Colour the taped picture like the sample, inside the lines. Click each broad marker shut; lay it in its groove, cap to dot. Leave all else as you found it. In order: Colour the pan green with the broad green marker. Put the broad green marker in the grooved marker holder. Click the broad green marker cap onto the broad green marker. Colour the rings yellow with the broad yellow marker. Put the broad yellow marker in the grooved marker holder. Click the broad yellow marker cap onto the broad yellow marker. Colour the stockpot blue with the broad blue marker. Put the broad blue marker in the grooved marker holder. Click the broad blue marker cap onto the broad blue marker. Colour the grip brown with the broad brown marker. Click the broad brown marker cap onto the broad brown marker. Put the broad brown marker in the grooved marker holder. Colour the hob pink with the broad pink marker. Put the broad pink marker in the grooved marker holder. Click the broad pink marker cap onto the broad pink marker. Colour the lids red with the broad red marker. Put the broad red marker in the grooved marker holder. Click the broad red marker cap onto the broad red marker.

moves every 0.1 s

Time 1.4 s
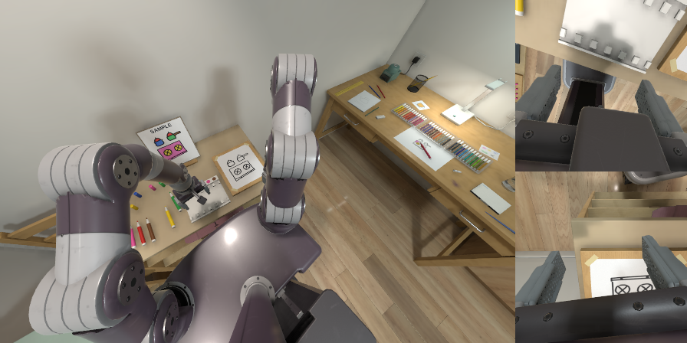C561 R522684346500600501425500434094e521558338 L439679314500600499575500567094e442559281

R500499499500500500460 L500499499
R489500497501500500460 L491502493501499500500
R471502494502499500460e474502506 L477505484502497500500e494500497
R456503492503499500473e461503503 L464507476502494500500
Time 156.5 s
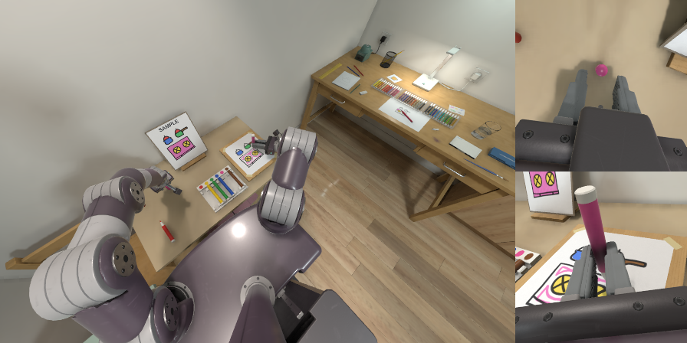C561 R497696406407522530531500595015e538630347 L387700340466591526561500579034e424594284

R502500505
R503500507
R504500502
R505500495
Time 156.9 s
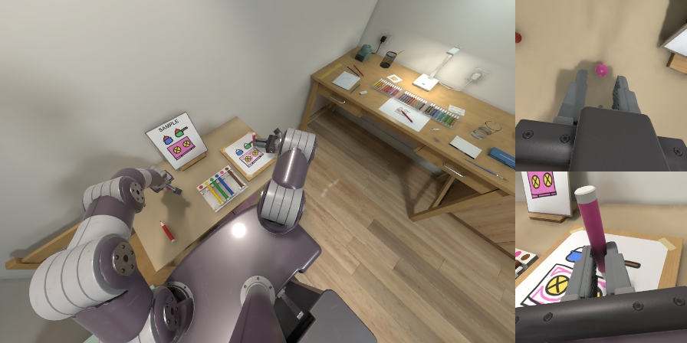C561 R498696408407522530531500595015e538632348 L387700340466591526561500579034e424594283

R507500491
R507500491
R501500495
R494500498
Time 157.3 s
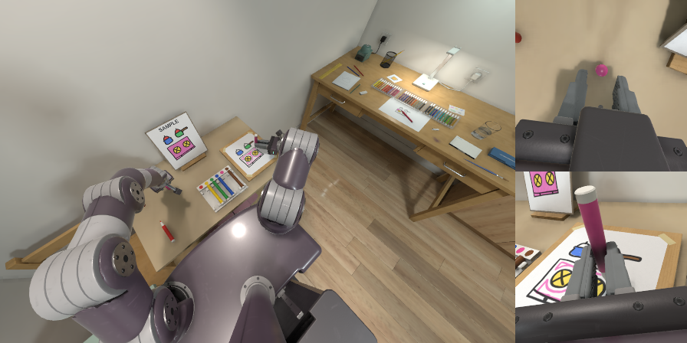C561 R500696405407522530531499595015e540631347 L387700340466591526561500579034e424594284

R488500497
R486501494
R487500491
R489500487
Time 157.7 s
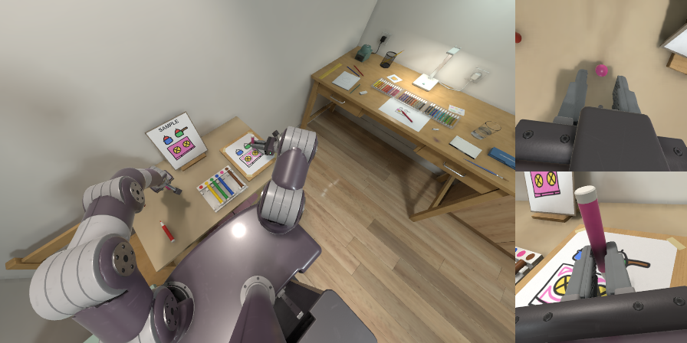C561 R496697404407522530531499595015e537629347 L387700340466591526561500579034e424594284

R492500486
R495500485
R498500485
R501500485
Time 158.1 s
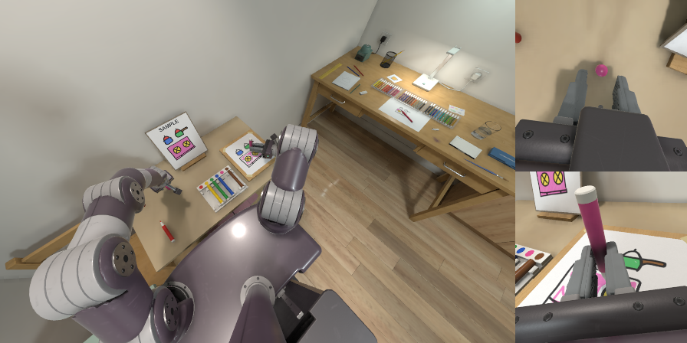C561 R493697399407522531531499595015e536626345 L387700340466591526561500579034e424594283

R505500486
R508500488
R510500490
R512500493
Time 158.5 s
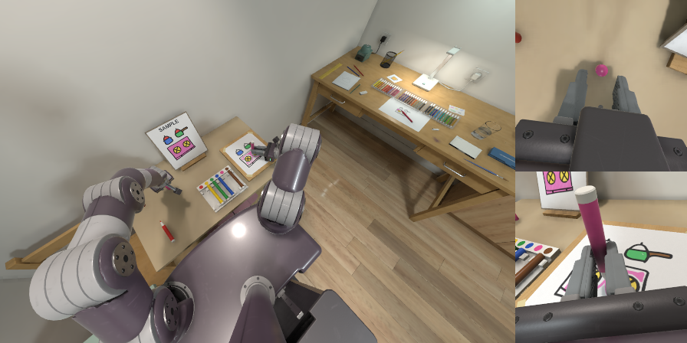C561 R497697394407521530531500595015e539625343 L387700340466591526561500579034e424594283

R513501496
R513501499
R512501502
R511501505
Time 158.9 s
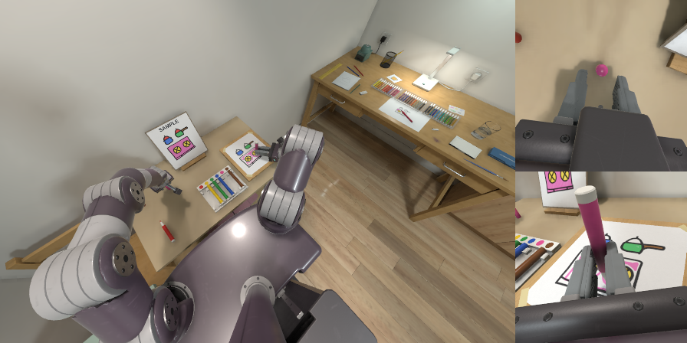C561 R502697394407521530531500595015e542626343 L387700340466591526561500579034e424594284

R510501508
R509501510
R505500512
R502500511
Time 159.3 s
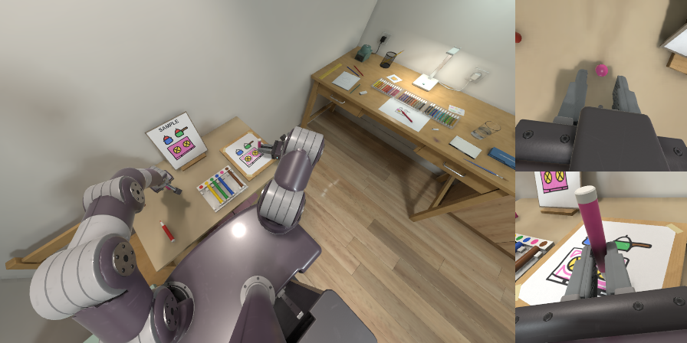C561 R505697399407521530530500595015e543629344 L387700340466591526561500579034e424594284

R502500506
R503501499
R506501494
R509501490
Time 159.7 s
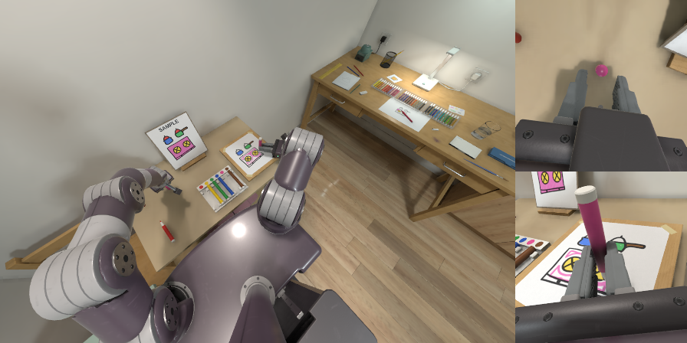C561 R507697399407521530531500595015e544629344 L387700340466591526561500579034e424594284

R509501490
R506501492
R500501493
R494501491
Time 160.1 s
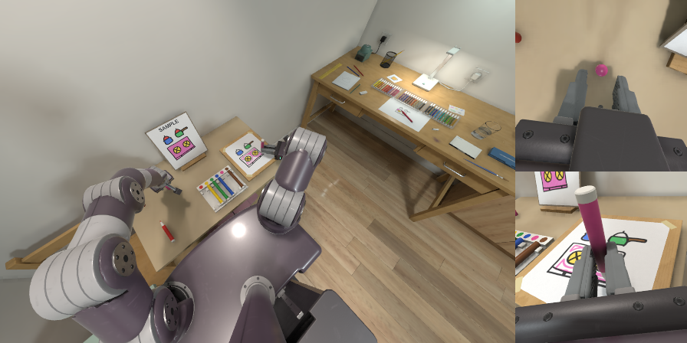C561 R509697397407521530531499595015e546628343 L387700340466591526561500579034e424594284

R491501490
R490501490
R490501489
R491501488
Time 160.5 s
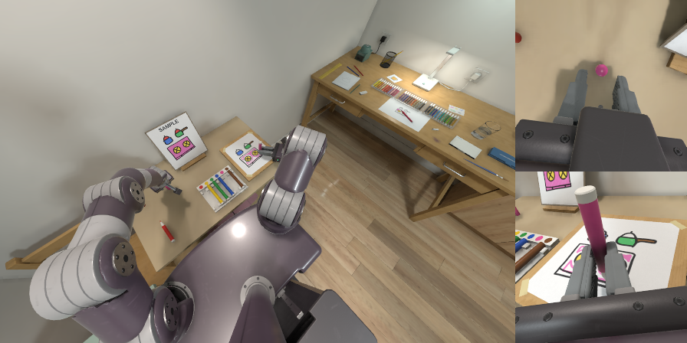C561 R506697394407522531531499595015e544626342 L387700340466591526561500579034e423594284

R491501488
R490501488
R489501489
R489501489
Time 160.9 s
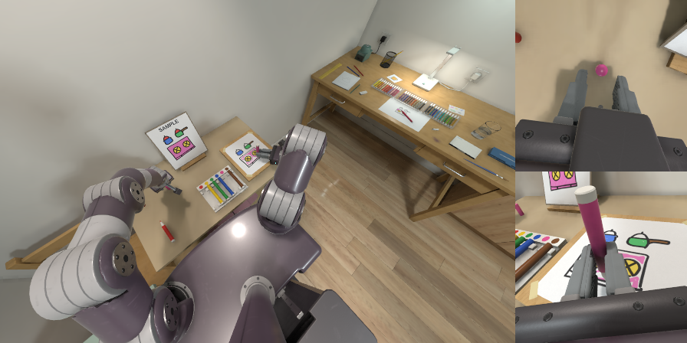C561 R502697389407522530531499595015e542624341 L387700340466591526561500579034e423594284

R491501490
R493501491
R495501494
hold
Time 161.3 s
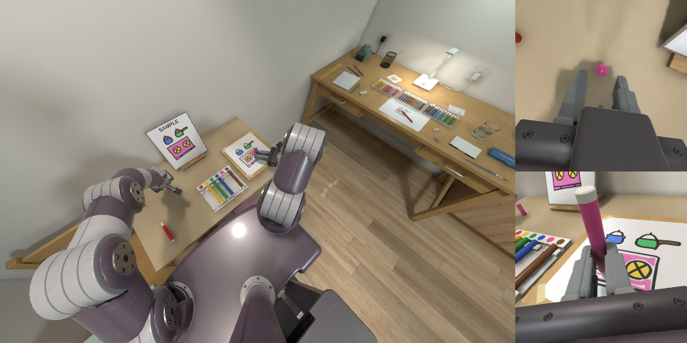C561 R500697387407522530531499595015e541623340 L387700340466591526561500579034e424594284

hold
hold
R496501495
R493501492
R491501490
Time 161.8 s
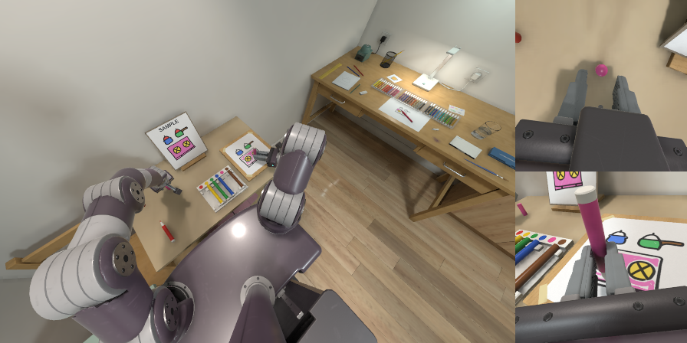C561 R499697386407522530531499595015e540623339 L387700340466591526561500579034e423594284

R490501488
R491501488
R491501489
R490501490
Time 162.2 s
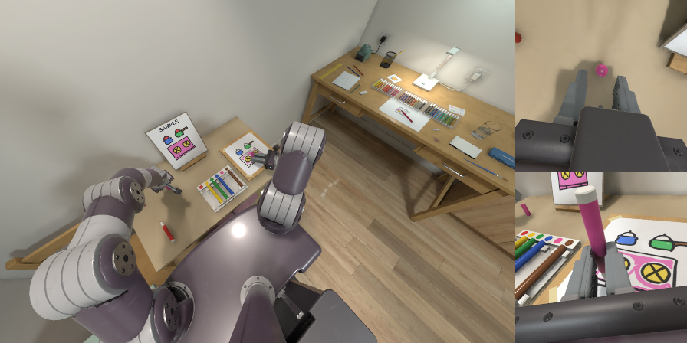C561 R495697382407522530531499595015e539621338 L387700340466591526561500579034e424594284

R489501489
R489501488
R490501488
R493501491
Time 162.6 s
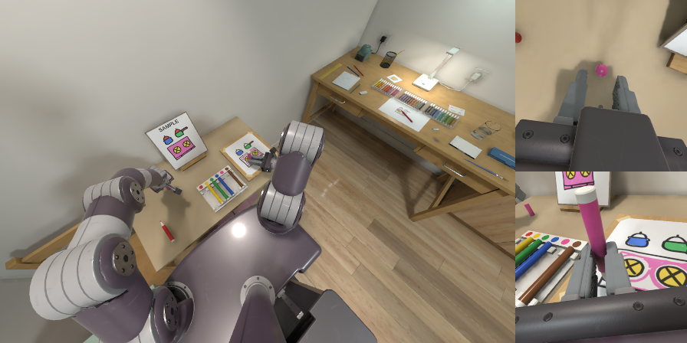C561 R491697378407522530531499595015e537620337 L387700340466591526561500579034e424594284

R495501496
R494501502
R492501507
R490501509
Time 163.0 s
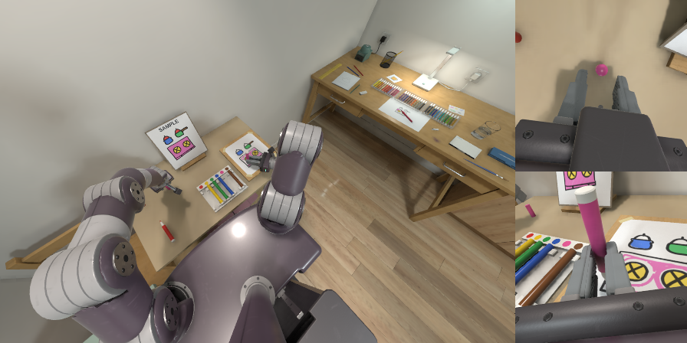C561 R489697379407522530530500595015e535620338 L387700340466591526561500579034e423594284

R489500510
R489500509
R490500508
R490500508
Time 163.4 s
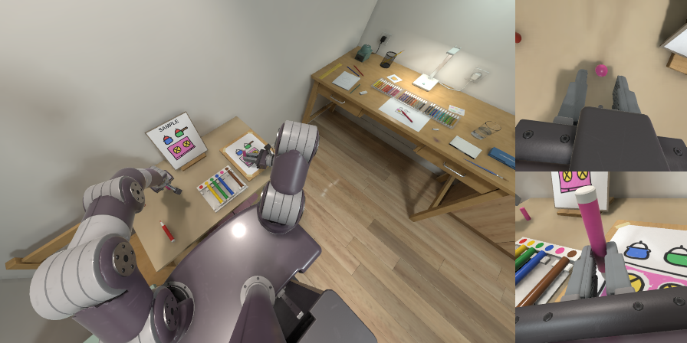C561 R485697383407522530530500595015e532621340 L387700340466591526561500579034e424594284

R490500508
R490500508
R490500508
R490500508
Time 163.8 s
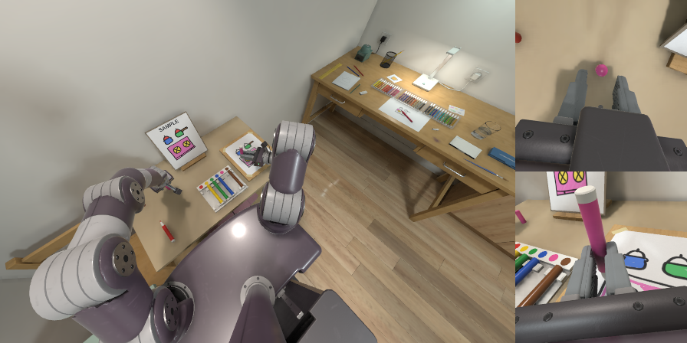C561 R481697387407522530530500595015e529621342 L387700340466591526561500579034e424594284

R490500507
R494500505
R499500504
R504500505
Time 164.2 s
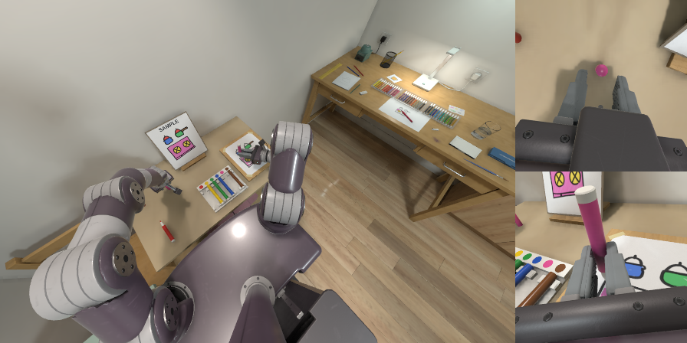C561 R479696390407522530530500595015e528622343 L387700340466591526561500579034e424594284

R509501507
R511501508
R510500509
R510500509
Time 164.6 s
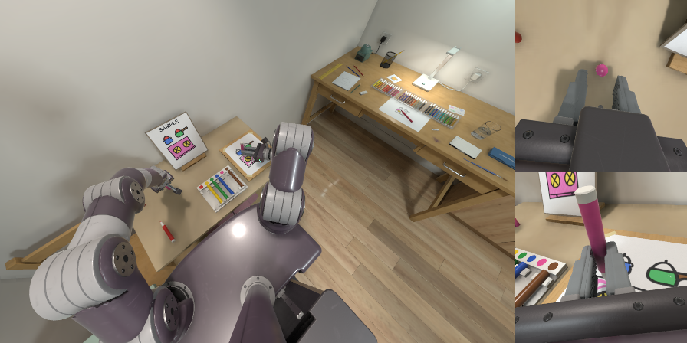C561 R482697394407521530530500595015e530624344 L387700340466591526561500579034e424594284

R510500508
R510500507
R510500508
R510500508
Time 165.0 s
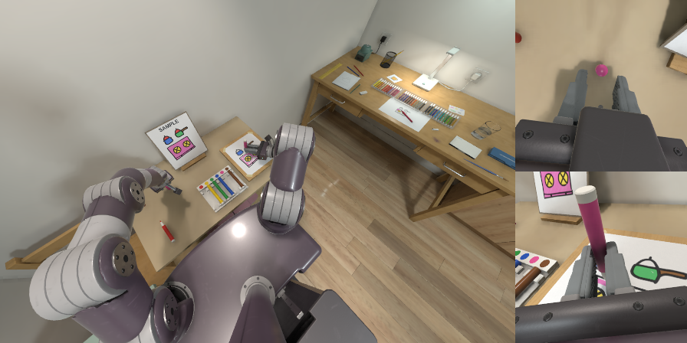C561 R486696397407521530531500595015e533625345 L387700340466591526561500579034e424594284

R510500507
R509500507
R509500508
R509500509
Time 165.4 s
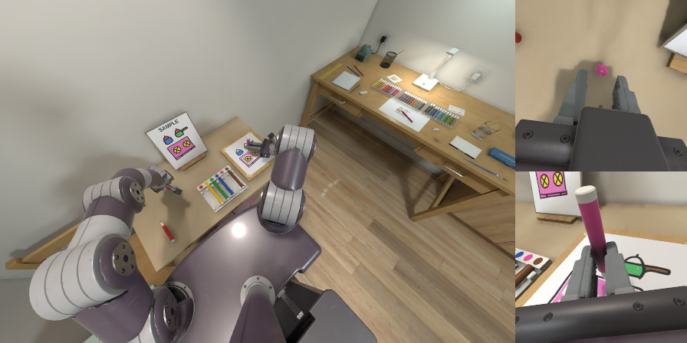C561 R491696401407521530530500595015e535627346 L387700340466591526561500579034e424594284

R510500508
R510500508
R510500508
R510500508
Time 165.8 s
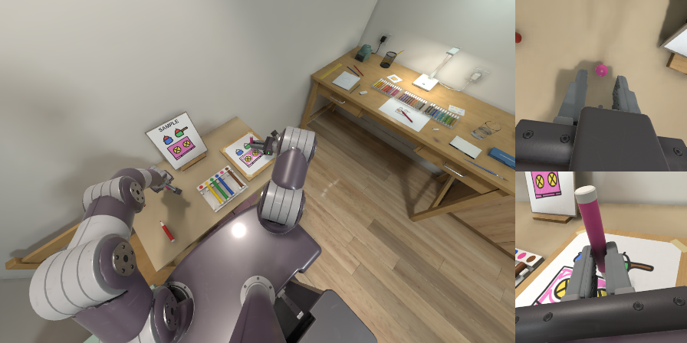C561 R495696405407522530530500595015e537629348 L387700340466591526561500579034e424594284

R510500508
R507500507
R504500507
R503500504
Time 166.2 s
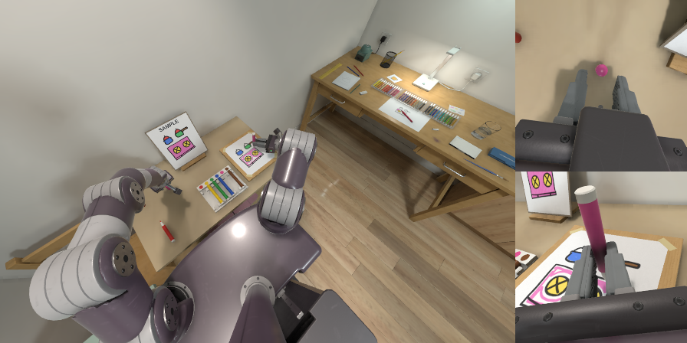C561 R498696409407522530531500595015e538632349 L387700340466591526561500579034e424594284

R503500500
R504500495
R505500491
R507500490
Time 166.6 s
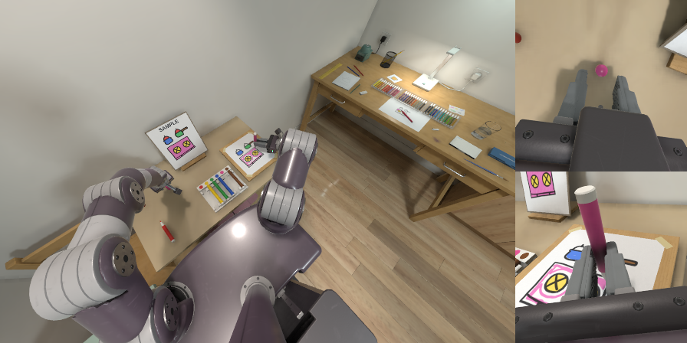C561 R500696407407522530531499595015e539631348 L387700340466591526561500579034e424594283

R507500490
R507500491
R507500491
R508500491
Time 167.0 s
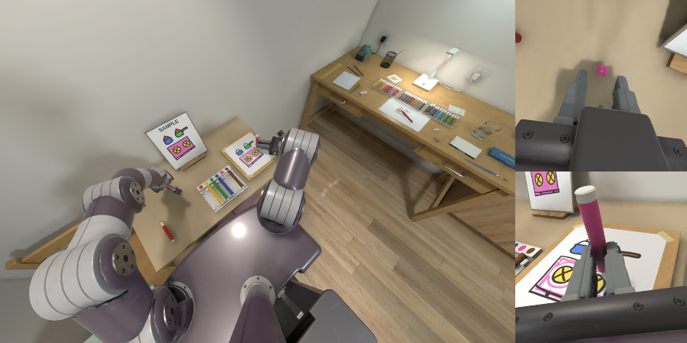C561 R503697404407521530531500595015e541630346 L387700340466591526561500579034e424594283

R508500491
R507500491
R505501492
R503501495
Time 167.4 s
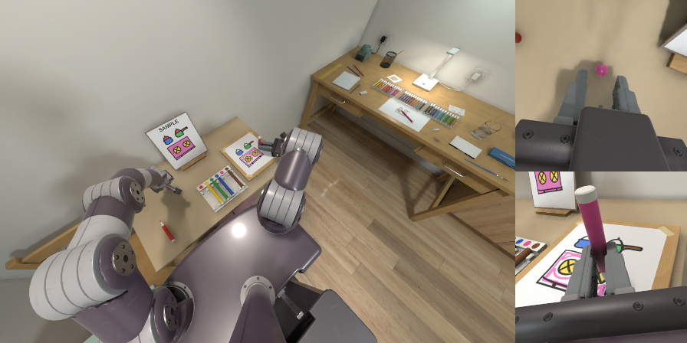C561 R506697401407521530531499595015e543629345 L387700340466591526561500579034e424594284

hold
hold
R502501496
R504501493
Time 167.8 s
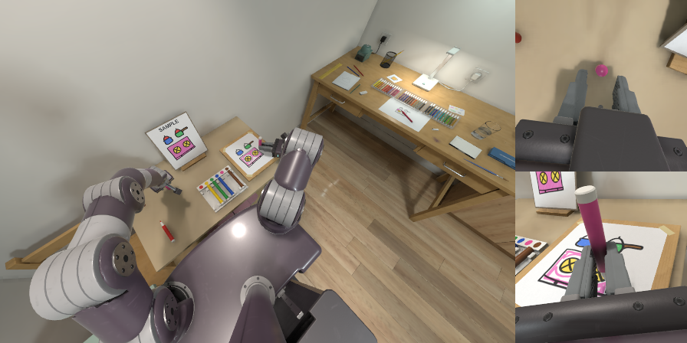C561 R507697401407521530531499595015e544630345 L387700340466591526561500579034e424594284

R506501491
R508501491
R508501493
R507501494
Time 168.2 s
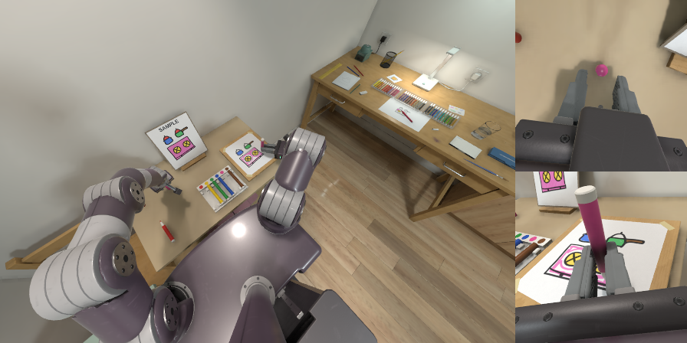C561 R510697398407521530531500595015e546629344 L387700340466591526561500579034e424594284

R505501495
R503501494
R498501493
R493501492
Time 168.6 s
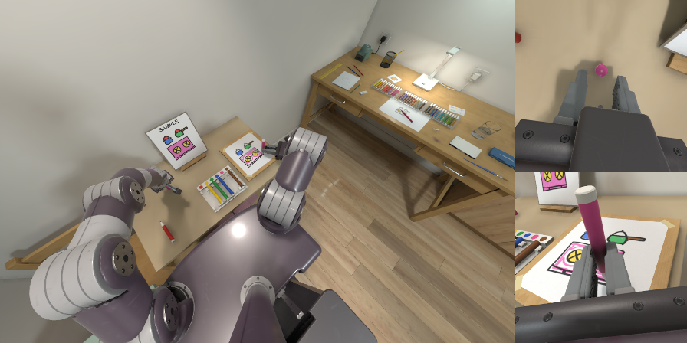C561 R510697396407522531531499595015e546628343 L387700340466591526561500579034e423594284

R491501490
R491501490
R492501491
R494501493
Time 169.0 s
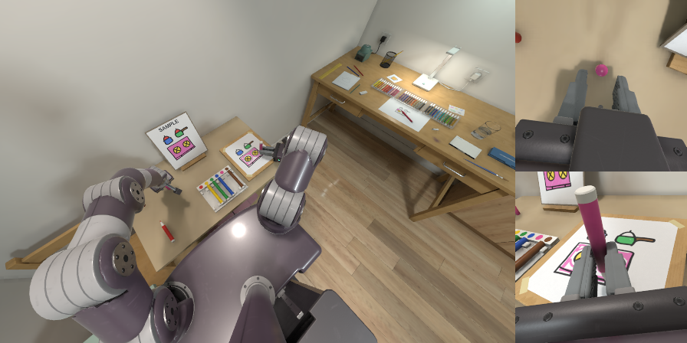C561 R507697393407522531531499595015e545626342 L387700340466591526561500579034e424594284

R494501492
R493501491
R492501490
R491501490
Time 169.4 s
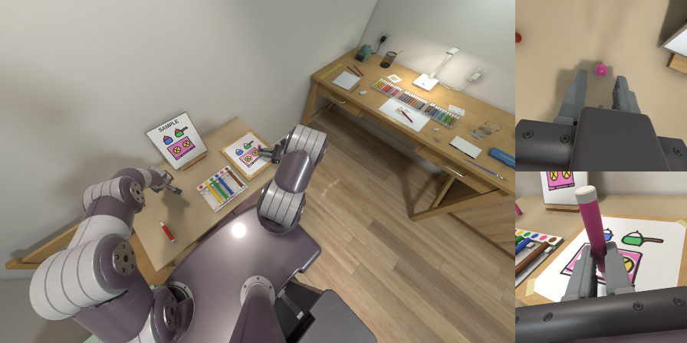C561 R505697391407522531531499595015e544625341 L387700340466591526561500579034e423594284

R490501490
R491501490
R491501490
R491501490
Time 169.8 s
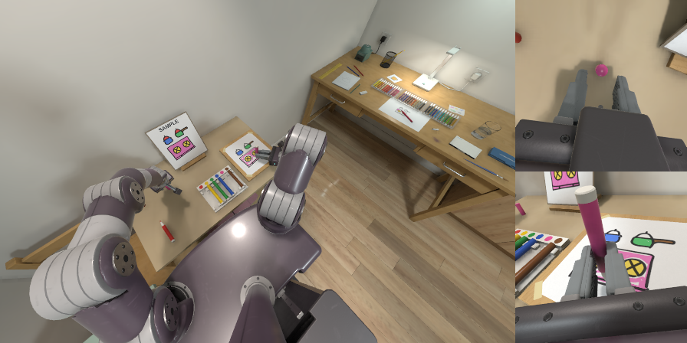C561 R502697388407522530531499595015e542623341 L387700340466591526561500579034e424594284

R491501490
R491501490
R492501490
R492501490e495500495
